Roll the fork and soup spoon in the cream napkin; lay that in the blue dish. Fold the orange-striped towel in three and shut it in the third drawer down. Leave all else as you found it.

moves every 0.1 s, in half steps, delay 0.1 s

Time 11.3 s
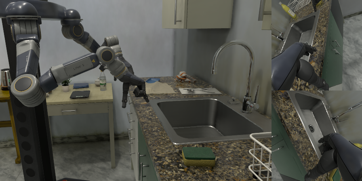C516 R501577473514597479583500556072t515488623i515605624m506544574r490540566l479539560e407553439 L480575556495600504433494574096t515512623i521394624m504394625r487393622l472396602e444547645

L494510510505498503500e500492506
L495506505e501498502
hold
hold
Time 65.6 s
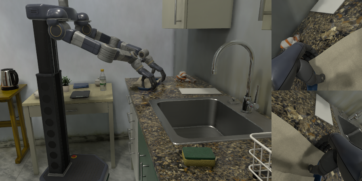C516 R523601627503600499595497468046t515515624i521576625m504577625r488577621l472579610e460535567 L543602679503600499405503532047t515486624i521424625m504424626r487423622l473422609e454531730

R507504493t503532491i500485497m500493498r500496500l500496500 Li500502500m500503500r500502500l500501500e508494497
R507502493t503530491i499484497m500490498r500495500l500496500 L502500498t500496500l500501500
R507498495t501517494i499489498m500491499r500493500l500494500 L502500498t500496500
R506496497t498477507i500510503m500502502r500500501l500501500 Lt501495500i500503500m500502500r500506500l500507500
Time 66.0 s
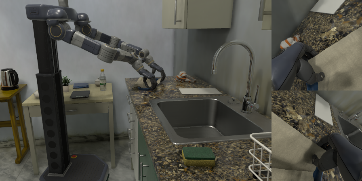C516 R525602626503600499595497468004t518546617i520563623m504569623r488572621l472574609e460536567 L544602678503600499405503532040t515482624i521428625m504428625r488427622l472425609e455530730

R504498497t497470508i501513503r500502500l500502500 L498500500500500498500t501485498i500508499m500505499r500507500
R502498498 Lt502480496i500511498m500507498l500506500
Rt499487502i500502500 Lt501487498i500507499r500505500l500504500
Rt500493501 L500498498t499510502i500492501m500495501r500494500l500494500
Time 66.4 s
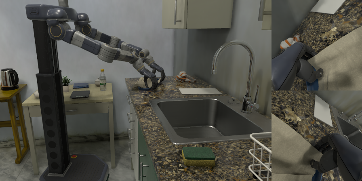C516 R526601625504600499595496468037t515521624i521575626m504572625r488573622l472575609e460535567 L544602678503600499405504532015t516466622i521437624m504434624r488434622l472432609e455531730

Ri500498500
Ri500499500 Lr500493500
Rt500497500 Lt500507500
Rt500498500 Lt500505500
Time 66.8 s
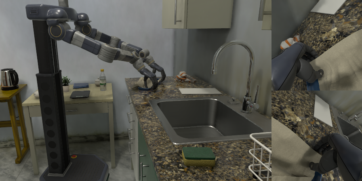C516 R527601625503600499595496468039t515519625i521573626m504572625r488573622l472575609e460535567 L545602678504600499405504532034t515477624i521428625m504428625r487428622l472426609e455531730

R498498498t500499500 L498498498
Lt500503501
Rt501501500
Rt500503500
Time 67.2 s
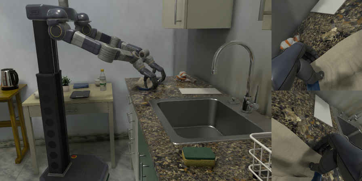C516 R527601625503600499595496468039t515518625i521573626m504572625r488573622l472575609e461535567 L545602678503600499405504532038t515480625i521428625m504428625r487427622l472426609e455531730

Lt500501500
R498498498503500504500 L498498498501500504500t500500501
R500496498507500515500 L499496496507500515500t500499500
R501494496508500525500 L501494494510500525500
R502494498511500529500 L501492492511500529500t500498499
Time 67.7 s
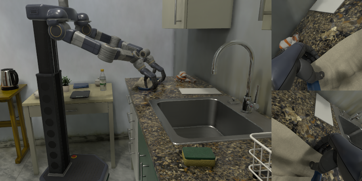C516 R526601625496600502595505468036t515521625i521573626m504572625r488573622l472575609e461534567 L545601678496600502405495532038t515480625i521428625m504428625r487427622l472426609e459528726

R500494498511500531500 L501490492511500531500
R499494496511500531500 L499490494511500531500
R496494499510500527500 L495492495508500527500
R488494502507500517500 L488494498505500517500
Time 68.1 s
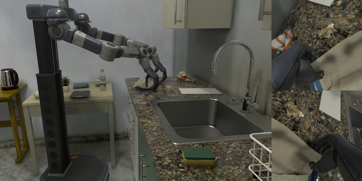C516 R526600625473596510591529469036t515521625i521573626m504572625r488573622l472575609e462533571 L544600677473596509409471531036t515479624i521428625m504428625r487427622l472426609e467524715

R486492502t500506500i500494500m500495500r500495500l500495500 L486492500t500496500i500504500m500505500r500505500l500505500
R492484501 L492484501
R498480498t500506500i500494500m500495500r500495500l500495500 L498478500t500496500i500504500m500502500r500505500l500505500
R498482498t500501500i500498500m500499500r500494500l500494500 L498480498t500496500i500505500m500499499r500505500l500504500e509488494
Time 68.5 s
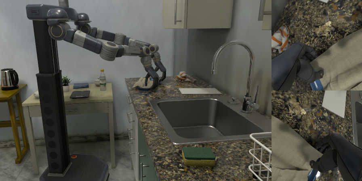C516 R524598626468594511589534470027t515526625i521568626m504568625r488568622l472571609e462532570 L543598677468594511411466531029t515475624i521431625m504431626r487431622l472430609e468523715

R494488499t501509498i500494499m500497499r500493500l500493500 L494488499m500498500e504488499
R490496502t502517495i500491497m500495498r500494500l500494500 L488496502t500499500i500501500m500501500r500503500l500503500
R486502502t500499500i500499500m501500500r499500500l501500500 L486502504t500492498i500503499m500504499r500503500l500503500
R484506503t500501500i500499500m500499500r500498500l500498500 L485506505t500498500i500501500m500505500r500500499l501500500
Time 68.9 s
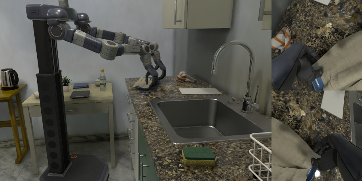C516 R523596627468594511589534470009t516538622i521560624m504564624r488561622l472563609e462532570 L542596678468594511411466530024t515472624i521435625m504431625r487436622l472434609e467521717

R484506503t499493502i500504501m500502501r500501500l500501500e502498500 L484506503m501500500r500502500l500502500
Rt499496501m500499500 L488502500t501491498i500505499m500502500r500502500l500502500
Rm500499501r500503500l500503500 Lt500501500i501500500m500500501r500501500l500501500
Lt500494498i500503499m500503499r500502500l500502500
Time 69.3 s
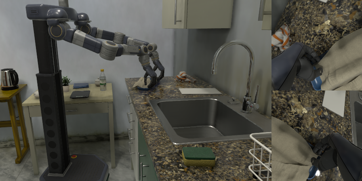C516 R521597627468594511589534469018t515531624i521564625m504564625r487562622l472564609e462532569 L539597678468594511411466530014t516465623i521439625m504434625r487438622l472436609e466522719

Rr500502500 Lt499505501i500497501m500502500r500497500l500497500
L498498498
Li500498501
R494498501m500501500 L496498501t500502501
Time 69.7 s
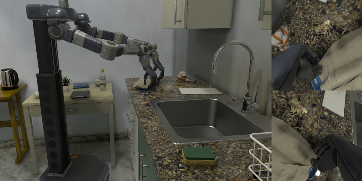C516 R521597627468594511589534469019t515530624i521564625m504563625r487564622l472566609e462532569 L539597678468594511411466530018t515469624i521436625m504436625r487436621l472434609e466522719

hold
hold
hold
R494504499496500488500t500505500i500496500m500495500r500495500l500495500 L494502501498502488500t500495500i500506500m500505500r500505500l500506500
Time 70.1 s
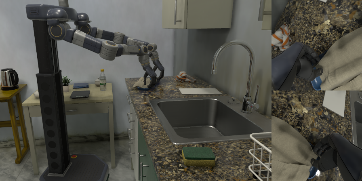C516 R521597628468594511589534470019t515530624i521564625m504564625r487564622l472566609e462532569 L539597679468594511411466530019t515470624i521436626m504436625r487436621l472433609e466522719

R490510500490500475500 L490506502494502475500
R486510502490500473500i500496500m500495500r500495500l500494500 L488506504492500473500t500495500i500506500m500505500r500505500l501506500
R488508502493500479500t500504500i500496500m500496500r500495500l501494500 L490504502493500479500t500495500i500506500m500505500r500505500l501506500
R496506501496500488500t500504500i500496500m500495500r500495500l501494500 L496504499496500488500t500495500i500506500m500505500r500505500l500506500
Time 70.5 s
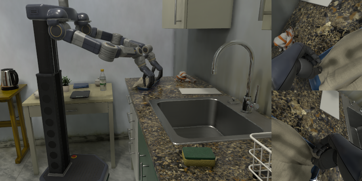C516 R520599628485599505593516468008t515535624i521559625m504557625r487558622l472559609e461534567 L538599679485599506407484533006t515464625i521444626m504443625r487442622l473441610e459525728

R502504498t500504500i500496500m500495500r500495500l500494500 L501502496t500495500i500507499m500505500r500505500l500506500
R503502495t500504500i500496500m500495500r500494500l500495500 L503500495t500495500i500507499m500505500r500505500l500506500
R503500495t500504500i500495500m500496500r500494500l500494500 L503498495t500494500i500506499m500505500r500505500l500506500
R501500496t500504500i500495500m500496501r500494500 L502498498t500493500m500505500r500505500
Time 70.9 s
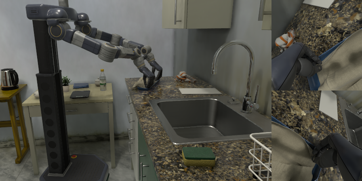C516 R521600627486599504594514468000t515540624i521554625m504549625r487551622l472552610e461534567 L540599679486599505407485533000t515461625i522448626m504449626r487448622l472449610e459526728

Rt500505500i500495500m500497501 L500498498t500492499m500505500r500505500
R500500498t500506500i500495499 L500498498t502484494i499509497m500504498
R500496498t500506499i500495498 L498496498t504469487i498516493m501509495
R496482499t501508497i499495498m500497498 L496484499t505459480i497521490m501512494
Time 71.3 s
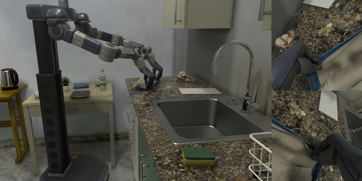C516 R521600627486599504594514468000t515541626i521551626m504548626r487547622l472549609e461534567 L540599679486599505407485533000t514460626i521449626m504451626r487453622l472451610e459526727

R494468499t502521491i499488495m501494496 L494470499i498522489e499480508
R492462499t504532483i498482492m501491494 L492462501
R492464499t504534482i497480491m501490495 L490464500
R494478499 L494478499
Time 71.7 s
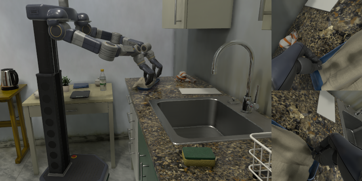C516 R520593628486599504594514468000t514546623i522551626m504547625r487547622l472549609e462532565 L539593679487599505407486533000t515459626i522449626m509450627r487453622l472451610e458522730

Rt501499500i499497499m500501500r500502500l500501500
Rt501495501i499500500m501505500r500504500l500504500
L498498498
R498498498t500501499i500498499m500503500
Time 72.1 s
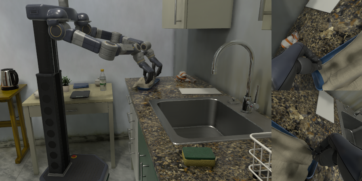C516 R520592628486599504594514468000t514543624i521552626m504550625r487550622l472552609e462532565 L539592679486599505407485533000t515459626i522449626m508450627r487453622l472451610e458521730

hold
Rt500504499i500498499m500499500
Ri500497499
hold
hold
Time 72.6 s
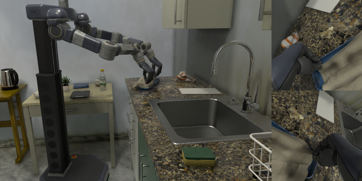C516 R520592628486599504594514468000t514543624i522552626m504550625r487551622l472553609e462532565 L539592679486599505407485532000t515459626i522449626m508450627r487453622l472451610e458521730

hold
Ri499498499
hold
hold
Ri500497499
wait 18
R504498499500504498500t501501499i499499500m500501500r500502500l500502500
R510498500499508496500t500493500i500506501m500508501r500508500l500506500e504494514
R512498500499508496500t500485500i501512500m500510500r500513500l500514500e507490515
R510498500497508496500t500484501i500515501m500514500r501509499l500510500
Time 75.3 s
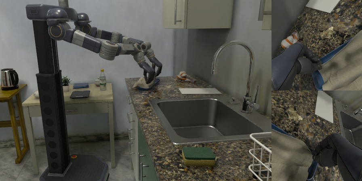C516 R522592628488599504593513464000t514540624i522555626m504555626r487556622l472557609e462531567 L539592679486599505407485533000t515459626i522449626m508450627r487453622l472451610e458521730

R510498500497510494500t500489500i499511499r500509500l501507500
R512498500499510494500i499504499r500505500l500505500
R510500500499508496500t501499500i499500499
R510502500497508496500
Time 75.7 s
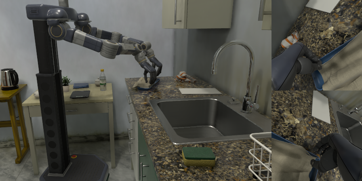C516 R525592628492600504590509458025t514527624i522567625m504566626r487567622l472568609e463530571 L539592679486599505407485532000t515459626i522449626m508450627r487453622l472451610e458521730

R508508499
R504516499500502498500
R500522498500502498500
R498524498
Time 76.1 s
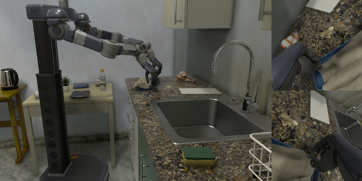C516 R527595628493600503589507455025t515527624i521567625m504567626r487567622l472569609e463531573 L539592679486599505407485532000t515459626i522449626m508450627r487453622l472451610e458521730

R498514498
hold
hold
hold
hold
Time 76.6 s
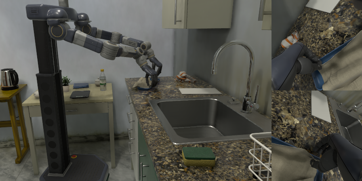C516 R527597629494600502589507454025t515527624i521567625m504567626r487567622l472569609e463532574 L539592679486599505407485533000t515459626i522449626m508450627r487453622l472451610e458521730

R493498497499492492500t500505500i500495500m500494500r500495500l500494500
R489498498496484486500
R486500498493482483500t500505500i500494500m500494500r500495500l500494500
R486500498493482483500t500504500r500496500
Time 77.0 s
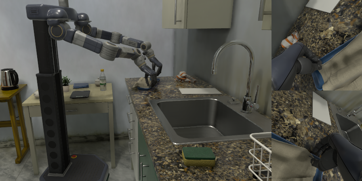C516 R526597628502600499593498463015t515531624i521561626m504561626r487562622l472563610e462533570 L539592679486599505407485532000t515459626i522449626m508450627r487453622l472451610e458521730

R484500501t500502499m500498499e500496488
R482500503500496498500t501508498i500495499m500497499r500499500e501496496
R485500505t500501500i500499500m500499500
R485502505t500504499i500497499m500499499
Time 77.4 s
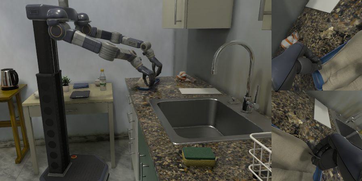C516 R523598629506600498594493468005t516537623i521557625m504558625r487560622l472562610e461533568 L539592679486599505407485533000t515459626i522449626m508450627r487453622l472451610e458521730

R487504506t499497501i500502500m500502500
R491510508
R495514507
R497512507t500502501i500497501m500496501r500496500l501495500
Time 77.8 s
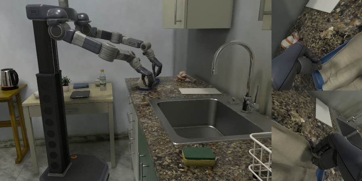C516 R522600631506600498594493468009t515535624i521559625m504559625r487560622l472562610e461535569 L539592679486599505407485532000t515459626i522449626m508450627r487453622l472451610e458521730

R498506502t500504500i500496500r500495500l501494500
R502502498t500505500i500494500m500496501r500495500l500494500
R504502497t500505500i500494500m500494500r500495500l500494500
R504502497t500504500i500495499m500494499r500495500l500494500
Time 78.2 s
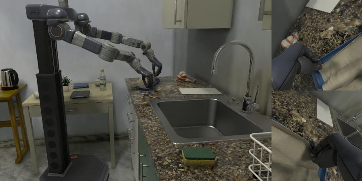C516 R522600631507600498594493468000t515539624i521553626m504553626r487554622l472555610e461535570 L539592679486599505407485533000t515459626i522449626m508450627r487453622l472451610e458521730

Rt500504500i500493498m500494499r500494500l500494499
Rt500506500m500496500r500495500
hold
R497496496t500506499i499497499m501499500
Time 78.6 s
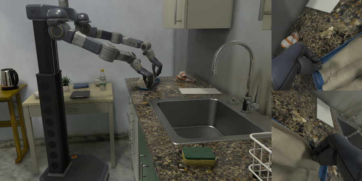C516 R523601631506600498594493468000t515541626i522551626m503548626r487548622l472549609e461535571 L539592679486599505407485533000t515459626i522449626m508450627r487453622l472451610e458521730

R495484497t501511496i499494498m501497498
R491470497t503524491i498486495m501493497
R491462495t504535484i497480491m501490495
R491466495t505536482i497479490m501489494
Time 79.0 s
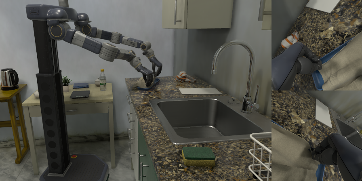C516 R522596631506600498594493468000t515546625i522551626m504548626r487547622l472549609e462533569 L539592679486599505407485532000t515459626i522449626m508450627r487453622l472451610e458521730

R493480497
R496492499t500497500i498498499m499503499r500504500l500502500
Rt500495500i500499500m499503500l501504500
Ri500499500r500503500
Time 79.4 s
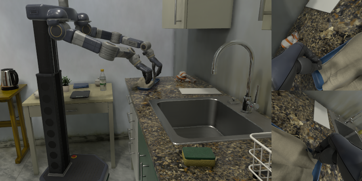C516 R521593631506600498594493468000t514544625i522553626m504550625r487550622l472551609e462533568 L539592679486599505407485533000t515459626i522449626m508450627r487453622l472451610e458521730

Rt500501498i500497499
Rt500502499i500498499
hold
Rm500500499
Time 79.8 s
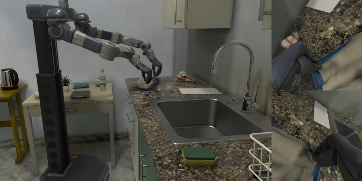C516 R521593631506600498594493468000t513541624i522549625m504551625r487551622l473553609e462533568 L539592679486599505407485533000t515459626i522449626m508450627r487453622l472451610e458521730

Rt501503499
Rm500499500
R498498498m500499500
R500496500502500500500t501502499i501505502m501500500r500501500l499501501e502494500 L498494498498500498500
R507490503508500501500t501494500i501509502m500507501r500508500l499508501e504492497 L495484497491500497500
R511486504512500502500t500485500i502516501m500513501r500516501l500511501 L491476497486498498500
R511484504513500504500t500483500i500515500m500516500r500513500l500513500 L491474497486498498500
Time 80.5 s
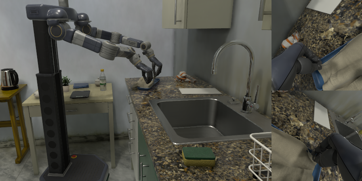C516 R522592632506600502594495467001t514539624i522554627m504554626r487556622l472557610e462532567 L539590679487599501406488533000t515459626i522449626m508450627r487453622l472451610e456522732

R509484505513500504500t500488500i499514499m500511499r500508499l501508500 L491474497485500496500
R509486505512500502500i499508499m500507499r500505499l501507499 L491474495485500496500
R509486505512500502500t501498500i499503499l500505499 L493474497485498496500
R511486504512500502500 L493474497485498496500e489502510
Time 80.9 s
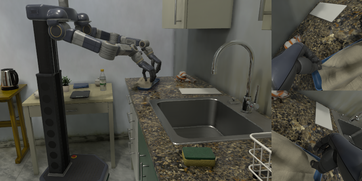C516 R525589634503599511594501467030t514524624i522570626m504569625r487568621l473569609e462531566 L537584678490599490406494533000t515459626i522449626m508450627r487453622l472451610e452524736

R511486504512502502500t501500500 L491476497486500498500
R511486504515502504500 L491474497486500498500
R509488505512500502500 L493478497488498498500
hold
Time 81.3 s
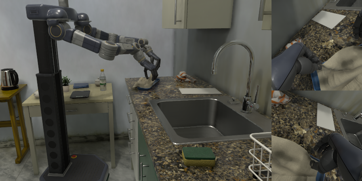C516 R528586635501598521594506467030t515524624i521569625m504569625r487569621l472572609e462532565 L536579678492597479405499533000t515459626i522449626m508450627r487453622l472451610e449525739

L497496496498500498500
hold
hold
R489502496492502487500t500502500i500497500m500497500r500497500l500496500
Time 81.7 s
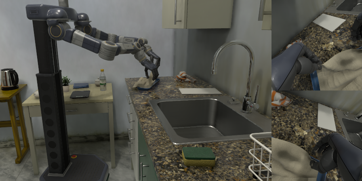C516 R528586636501598522594507467030t515524624i521569625m504569625r487569621l472572609e462532564 L536578677493597477405500532000t515459626i522449626m508450627r487453622l472451610e448525739

R481506495486502474500t500504500i500495500m500495500r500496500l500495500
R477508496485502468500r500496500e498506500
R477508494483504468500t500503500
R477508494483504468500t500502500i500498500
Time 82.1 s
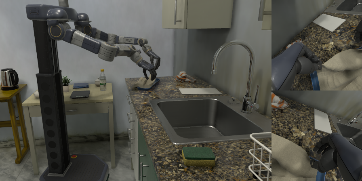C516 R525588635520597512593485466022t515527624i521565625m504565625r487565621l472567609e461533565 L536579677493597477405500532000t515459626i522449626m508450627r487453622l472451610e448525739

R477510496485504470500t501508498i499495499m500498499
R479510495485504470500t500501500i500499500m500499500
R479510493483504468500t500505499i500498499m500498500
R479510493483504468500t499497501i500503500m500501500e498512527
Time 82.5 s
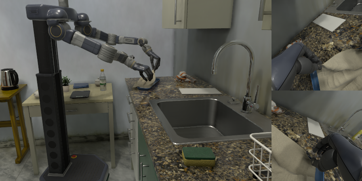C516 R522589633542591499585460466016t516532623i521562625m504563625r487565621l472567609e460537568 L536579677492597477405500532000t515459626i522449626m508450627r487453622l472451610e448525739

R481510495483504468500m500501500e499508529
R481512495483502468500i500502501
R483512495485502470500
R489516494490502477500
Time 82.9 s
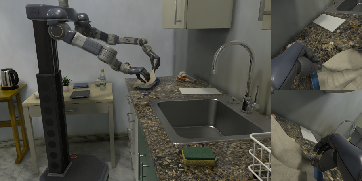C516 R519591632562577487572437472019t515530624i521564625m504564625r487565621l472567609e459540575 L536578677493597477405500532000t515459626i522449626m508450627r487453622l472451610e448525739

R495520493494502487500
R501524492497502494500
R509524492
R515518493500500500500
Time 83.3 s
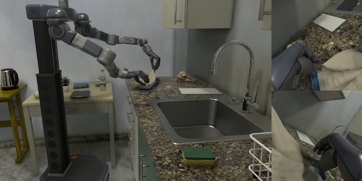C516 R519596631569571483566430474019t515529624i521564626m504564625r487565621l472567609e457544577 L536579677493597477405500532000t515459626i522449626m508450627r487453622l472451610e448525739

R519508491
R521502491
R521500491
R511498494
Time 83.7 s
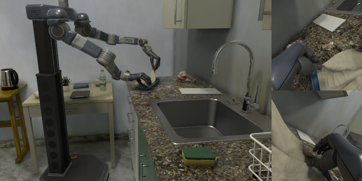C516 R524598629569571483566430474019t515529624i521564626m504564625r487565621l472567609e457544577 L536579677493597477405500532000t515459626i522449626m508450627r487453622l472451610e448525739

R501498496
hold
hold
R496500499t500503501i500495500m500497501r500496500l500496500e503494506
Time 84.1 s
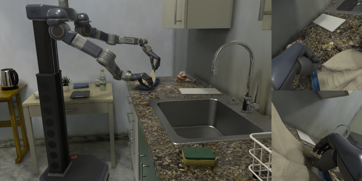C516 R525598629569571483566430474019t515529624i521564626m504564625r487565621l472567609e457544577 L536579677493597477405500532000t515459626i522449626m508450627r487453622l472451610e448525739

Rt500504501m500496501l500495500
R494500501t500505500i500494500m500495500r500496500
R492502501t500506500i500494500m500494500r500495500l500495500
R494502501t500506500i500494500m500494500l500496500
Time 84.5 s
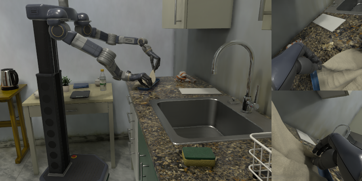C516 R524599629569571483566430474008t515535625i521557626m504558626r487560621l472561609e457543578 L536579677493597477405500532000t515459626i522449626m508450627r487453622l472451610e448525739

R494500501t500505500i500494500m500494500r500495500l500495500
R494500499t500506499i500494499m500494499r500495500l501495500
R494500499t500507499i500493498m500494499r500495500l501495500
Rm500494500r500495500l500495500
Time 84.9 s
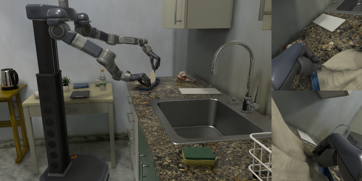C516 R523599629569571483566430474000t515540625i521552626m504551625r487553622l473555609e457544578 L536579677493597477405500532000t515459626i522449626m508450627r487453622l472451610e448525739

R496496499t500507500r500495500l500495500 L496498499
R489482498503498508500t501514495i499492497m501497498r500495500l500496500 L492498501503500495500
R483466497506498513500t503528487i498485494m501493495 L486498504507500491500
R479458497507498517500t505540480i497478489m501488493 L485496507506500489500
